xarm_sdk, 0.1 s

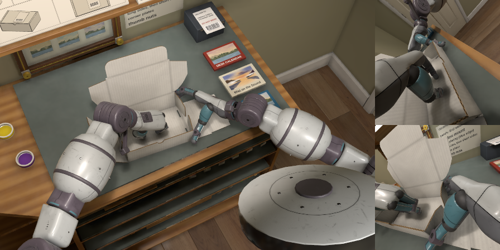R 717 -79 858, 6 81 -58, 100 -8 0, 119, tips 19 -34 140, 29 155 134, 6 148 142. L 720 37 852, 25 -3 -97, 8 100 -1, 16, tips 21 -34 152, 22 -86 154, 9 -54 90. Base. Camera -50 345 2261, 45 -26 -85, -46 -89 3
right.set_servo_cartesian([717.0, -78.9, 857.5, -179.9, -54.8, 85.3])
right.set_gripper_position(850)
right.move_thumb(19.4, -33.9, 139.7)
right.move_index(29.5, 154.8, 134.3)
right.move_middle(5.8, 148.3, 141.7)
left.set_servo_cartesian([719.6, 36.6, 852.0, -179.1, 14.3, 175.4])
left.set_gripper_position(114)
left.move_thumb(20.9, -33.8, 151.7)
left.move_index(22.5, -86.3, 153.8)
left.move_middle(8.7, -54.0, 89.9)
base.move(0.0, 0.0, 0.0)

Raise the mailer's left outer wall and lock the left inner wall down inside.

right.set_servo_cartesian([720.0, -78.3, 857.6, -179.6, -54.7, 84.8])
right.move_thumb(22.1, -31.5, 141.2)
right.move_index(29.5, 154.2, 134.8)
right.move_middle(5.9, 148.2, 141.7)
left.set_servo_cartesian([719.4, 38.6, 844.3, -179.6, 14.0, 175.2])
left.set_gripper_position(148)
left.move_thumb(21.3, -29.7, 152.6)
left.move_index(22.5, -86.9, 154.1)
left.move_middle(8.7, -54.2, 90.1)
base.move(0.0, -0.1, 0.0)
